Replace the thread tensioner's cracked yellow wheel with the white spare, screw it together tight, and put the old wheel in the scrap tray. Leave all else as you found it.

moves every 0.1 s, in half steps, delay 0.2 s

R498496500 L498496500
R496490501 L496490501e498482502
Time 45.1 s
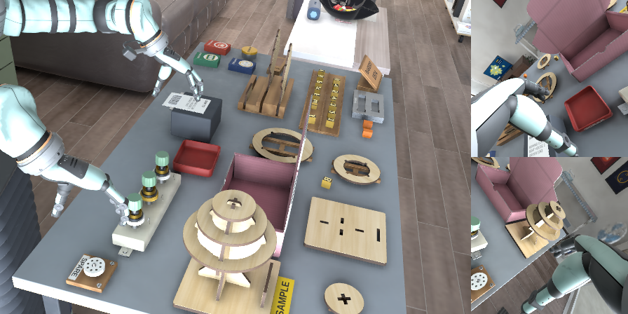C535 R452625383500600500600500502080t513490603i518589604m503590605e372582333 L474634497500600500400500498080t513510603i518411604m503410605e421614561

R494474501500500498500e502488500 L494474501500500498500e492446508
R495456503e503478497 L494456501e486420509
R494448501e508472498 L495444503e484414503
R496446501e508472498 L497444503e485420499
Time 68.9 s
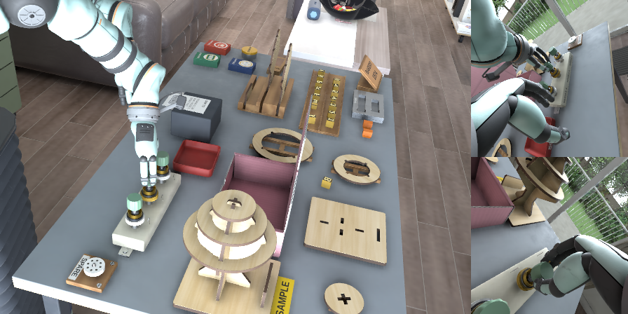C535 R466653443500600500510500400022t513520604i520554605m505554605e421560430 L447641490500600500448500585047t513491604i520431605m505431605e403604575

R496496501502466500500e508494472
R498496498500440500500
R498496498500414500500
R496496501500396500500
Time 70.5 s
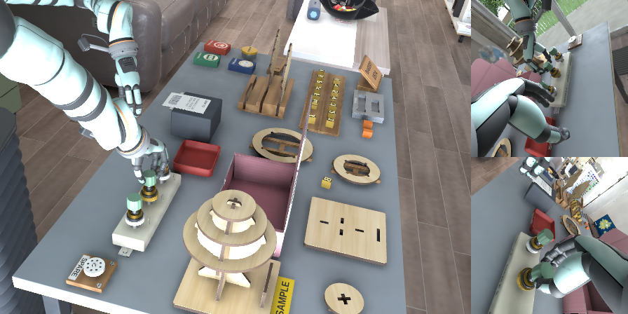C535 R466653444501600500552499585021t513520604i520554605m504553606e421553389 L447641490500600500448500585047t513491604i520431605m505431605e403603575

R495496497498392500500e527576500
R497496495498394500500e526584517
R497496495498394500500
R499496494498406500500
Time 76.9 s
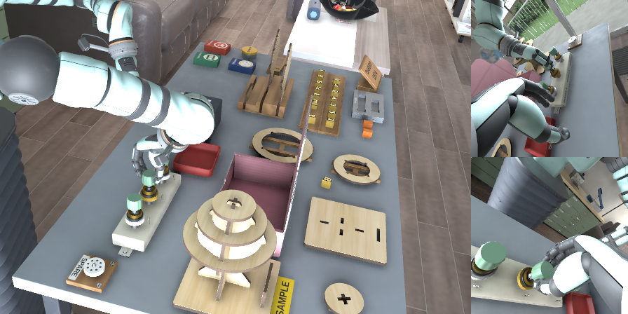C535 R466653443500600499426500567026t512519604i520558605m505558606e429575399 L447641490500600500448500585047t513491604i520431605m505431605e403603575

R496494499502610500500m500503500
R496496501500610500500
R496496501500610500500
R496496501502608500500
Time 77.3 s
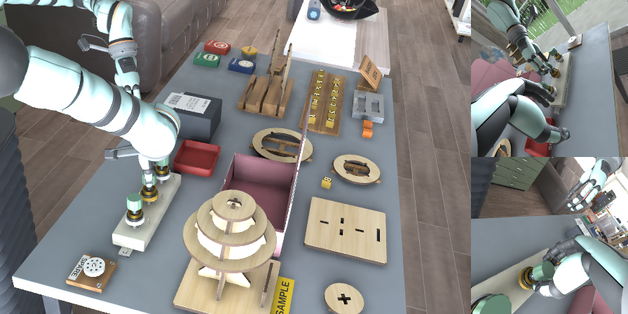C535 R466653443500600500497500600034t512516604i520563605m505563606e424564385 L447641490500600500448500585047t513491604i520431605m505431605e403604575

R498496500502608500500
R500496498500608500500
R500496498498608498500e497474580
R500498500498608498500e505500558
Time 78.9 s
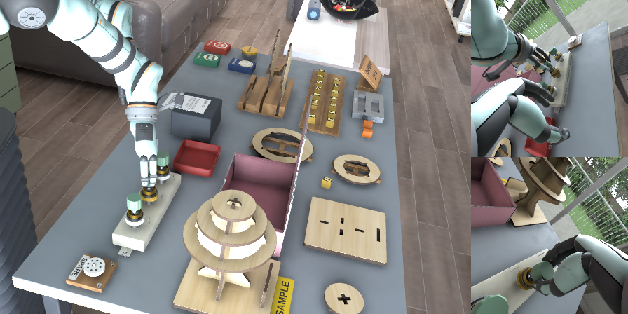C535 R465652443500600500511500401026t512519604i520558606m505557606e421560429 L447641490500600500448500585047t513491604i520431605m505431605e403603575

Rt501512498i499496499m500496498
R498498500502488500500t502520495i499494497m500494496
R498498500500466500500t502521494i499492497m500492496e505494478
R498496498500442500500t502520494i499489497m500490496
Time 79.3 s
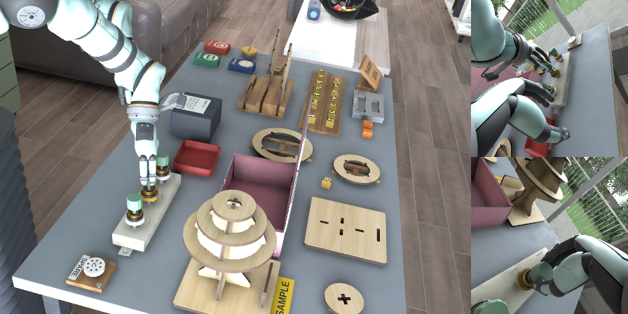C535 R466652443500600500509500400024t512519605i520555606m505555606e421560429 L447641490500600500448500585047t513491604i520431605m505431605e403603575

R499496496502418500500
R500496498502402500500
R498498498500398500500e508484423
R496498499500396500500e519514379
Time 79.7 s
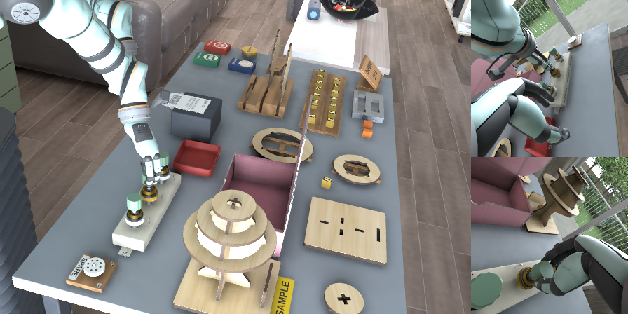C535 R465652443500600500549500413021t511521604i520555606m505554605e421555423 L447641490500600500448500585047t513491604i520431605m505431605e403603575

R498496500502396500500e515530364
R498496498502398500500
R496496499502398500500
R496496501500398500500e487512423
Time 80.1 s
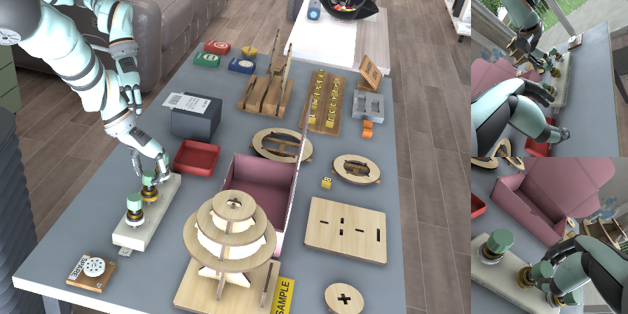C535 R466652443500600500597500474021t511522604i521556606m505555605e424555400 L447641490500600500448500585047t513491604i520431605m505431605e403603575

R496498501500398500500
R494498499502398500500e491480498
R496496501502398500500
R496496501500398500500t504517495i498488496
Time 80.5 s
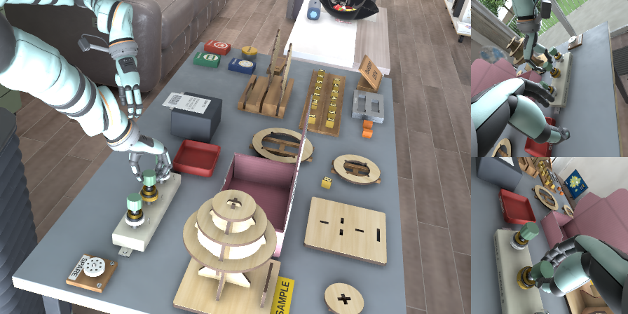C535 R466652443500600499587500549021t511522604i521556606m505555605e421558383 L447641490500600500448500585047t513491604i520431605m505431605e403603575

R496496501500398500500e513506550
R496496501498396500500e522544518
R494496499498398502500t506519495e525564503
R496496499498398500500e528580504 Le502502498
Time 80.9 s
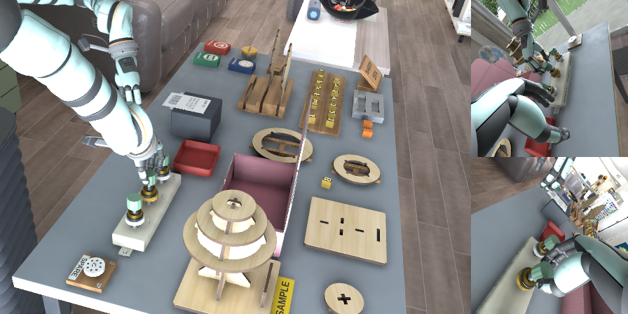C535 R466652443501600501526499596021t510521604i520555606m505555605e422554392 L447641490500600500448500585047t513491604i520431605m505431605e403603575

R495496497498398500500e526582523
R495496497498412500500
R497498497500432500500
R497498497500456500500t503510498i499495499m500495499
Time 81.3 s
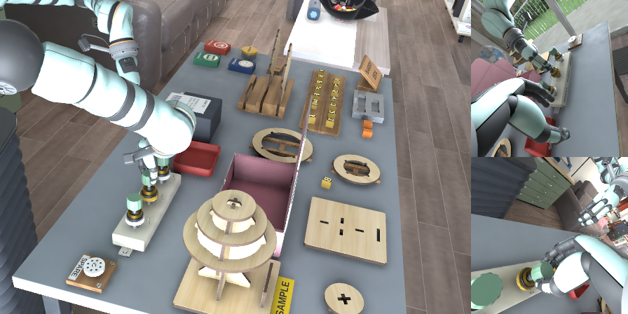C535 R466652443500600500450500586021t511521604i520555605m505555605e427568393 L447641490500600500448500585047t513491604i520431605m505431605e403603575

R497498497500478500500t499500500i500499500m500500501
R497498497500504500500t499499500i500501500m500501500e502512498
R497498497500528500500t500499500i500501500m500502500e498502472
R499498496500552498500t501499500i500502500m500502499
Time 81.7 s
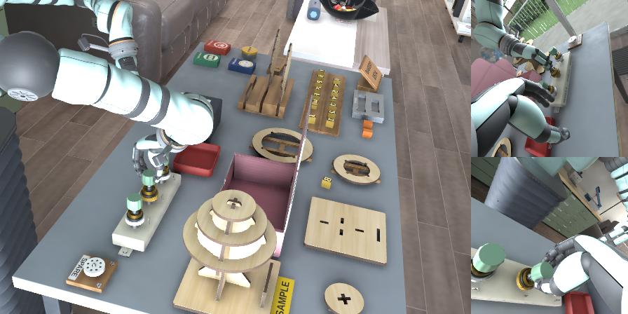C535 R466652443500600500422500562023t511520605i520556606m505555606e429574401 L447641490500600500448500585047t513491604i520431605m505431605e403603575

R500498498500576500500t501498500i500503500m500502500
R500496500500590500500t501496500i500506500m500505499
R500496500500594500500t501497500m500505499
R500496500500596500500t502499500
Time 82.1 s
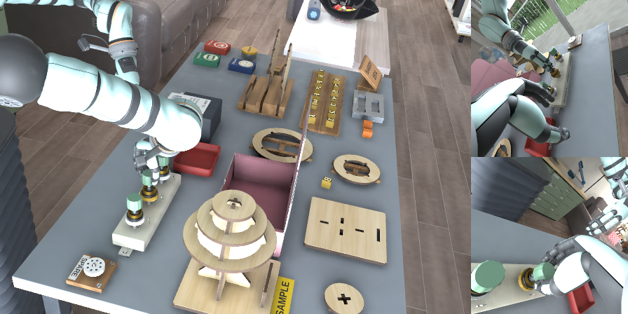C535 R465652443500600500449500586027t511518605i520558606m505559606e427571391 L447641490500600500448500585047t513491604i520431605m505431605e403603575

R498496500502594500500m500501500
R498496500502582500500t501507500i500494500m500495500
R500496500500562500500m500495500
R500496498500540498500i500493500m500495500
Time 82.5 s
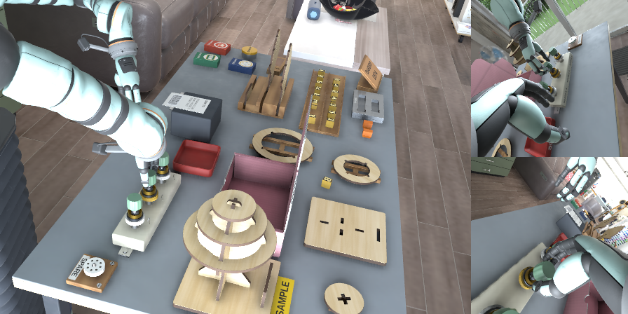C535 R465652443500600500518500598034t512516605i520563606m505564605e422561383 L447641490500600500448500585047t513491604i520431605m505431605e403603575

Rt500505500i500498500m500501500
R500498498500504500500t500501499i499497499m500499499
Rt501508498i499494498m500496499
Rt502515496i498490498m500492498
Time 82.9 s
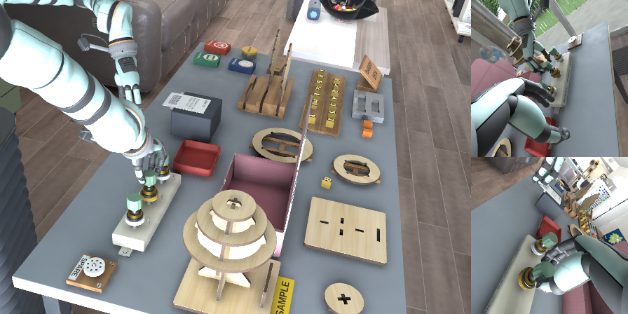C535 R465652443500600500548500588024t512522605i521558606m505560605e421555385 L447641490500600500448500585047t513491604i520431605m505431605e403603575

R500496498500488498500t502519494i498488497m500491497
R498496498500466498500t502518494
R498498500500440500500i498488496
R500496500500416500500t501515495i498490497m500493498
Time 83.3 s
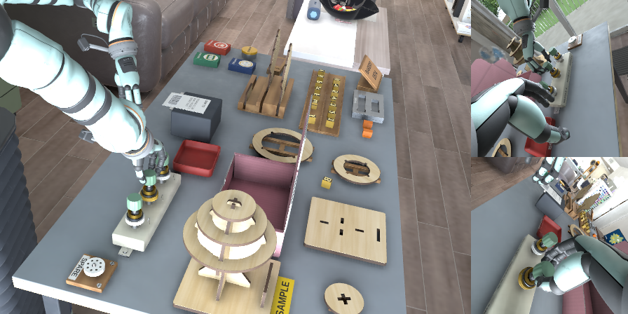C535 R465652443500600500545500589021t513523604i521557606m505558605e421556385 L447641490500600500448500585047t513491604i520431605m505431605e403603575

R498496500500402500500t502518494i498489497
R498496500500398500500t501519494m500493498
R498494500500398500500
R498494500500396500500e523544585
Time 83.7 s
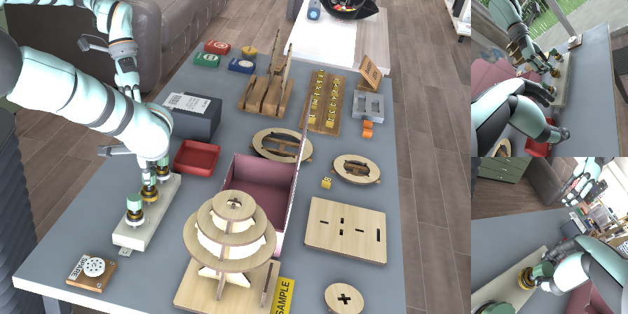C535 R465652443500600500488500599021t513523604i520556606m505558605e424566384 L447641489500600500448500585047t513491604i520431605m505431605e403603575

R497492503500408500500
R497492503500430500500
R496496501500456500500
hold
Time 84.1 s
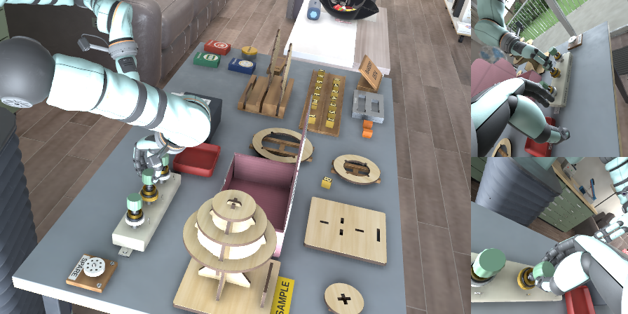C535 R466652443500600500424500564021t512523604i520556606m505558605e429575399 L447641490500600500448500585047t513491604i520431605m505431605e403603575

R494498501498496500500
hold
R496496501
hold
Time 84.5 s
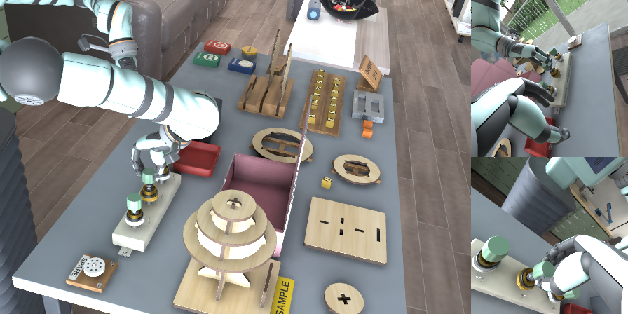C535 R466651443500600500412499548021t512523604i520556606m506558605e429577404 L447641490500600500448500585047t513491604i520431605m505431605e403603575

hold
R494484499500504498500t502517495
R491470496500510498500 L499496494t500501500i500499500m500499500
R478464484500520500500t502513496i499491497m499494498 L507496474
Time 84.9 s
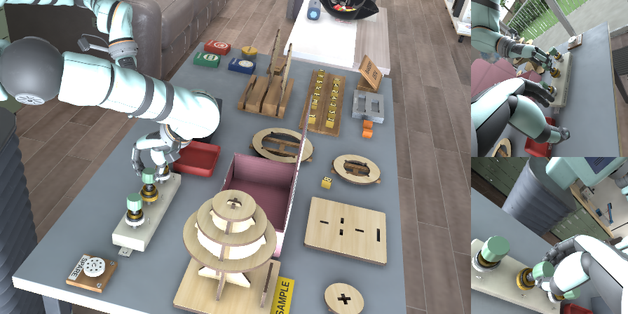C535 R466651443499600500412500548021t512523604i520556606m506558605e429577405 L447641490500600500448500585047t513491604i520431605m505431605e403603575

R461468474502532500500t502511498i499493498m500496499 L518498449m500499500
R446478461502540500500t502511497 L527498427t500501500i500499500
R434488451500546502500t502513496i498492498m500495498 L530496412
R427494448500550502500t502515496i498491498m500494498 L532496405
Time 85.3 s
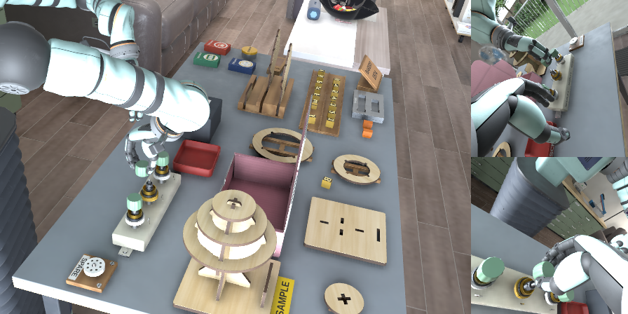C535 R461645441501600500421501561021t512523604i521556606m505558605e427568394 L449641485500600500448500585048t513491604i520430605m505430605e407604571

R426498451500552500500e448460411 L534496404
R427510455500552502500e448470423 L535500406
R433526457500552502500e453494426 L533504409
R450548468500550502500e468520439 L530522414
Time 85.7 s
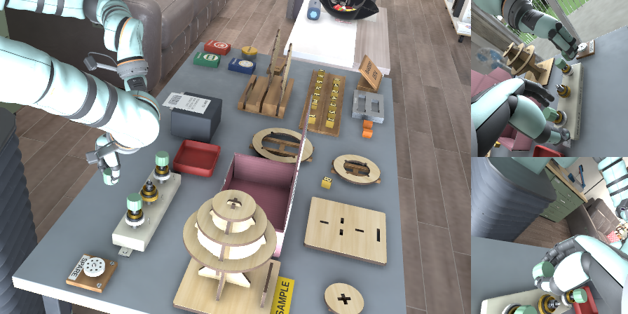C535 R447644430501600500448501585021t513523604i520556606m505558605e417557373 L457641464499600501448499585049t513492604i520430605m505430605e419605552

R465566479500550502500 L528540424
R481576490500548500500 L518560453
R491576496500546498500 L508568482
R494566501500534500500 L500562500
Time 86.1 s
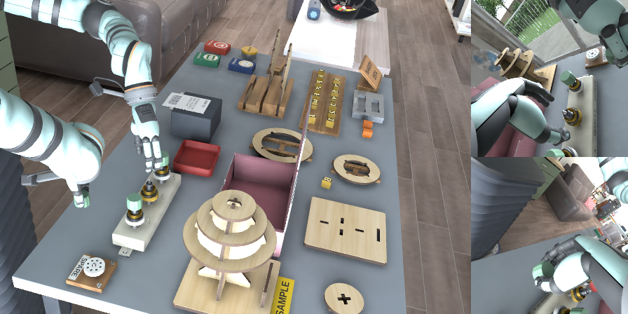C535 R435655422500600500485500599021t513523604i520556606m505558605e410559360 L464646445499600501448499585049t513492604i520430605m505430605e424608533

R497552503500518500500 L497546505
R497538503500508498500 L497526503
R498524502500502498500t501511497i499493498m500496499
R498510502500496498500t500504499i500498499m500498499
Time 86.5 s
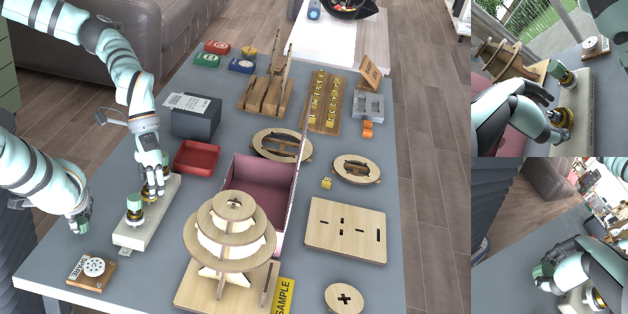C535 R434670422499600500511500599021t513523604i520556606m505558605e412569359 L465660443500600500448500585049t513492604i520430605m505430605e422615529

R498502500t500499500i500501500m500501500
R498498500500494500500t500499500i500501500m500501500
R498498502500494500500t500498500i500502500m500502500
R498498502500494500500t500498500i500503500m500503500
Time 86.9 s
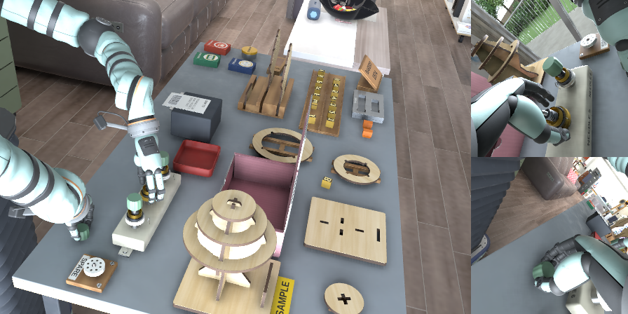C535 R434674422500600500510500599023t513522604i521557606m505558605e413572359 L465661443500600500448500585049t513492604i520430605m505430605e421616529

R498492502t500498500
R498472502t500493500i499508500m500508500 L498496500
R500452498500504500500t500488500i499512499m500512500
R508440480500518500500m500509500
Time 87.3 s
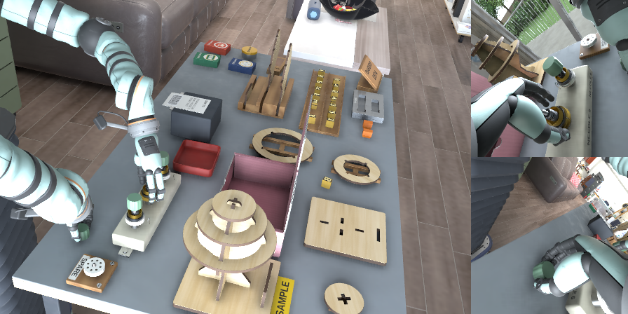C535 R434674422500600500506500600028t512520604i521560606m505561605e413572359 L465661443500600500448500585049t513492604i520430605m505430605e421616529

R518440459500532500500i500505500m500504500
R529460436498538500500
R538484420498540500500
R538502420500538500500
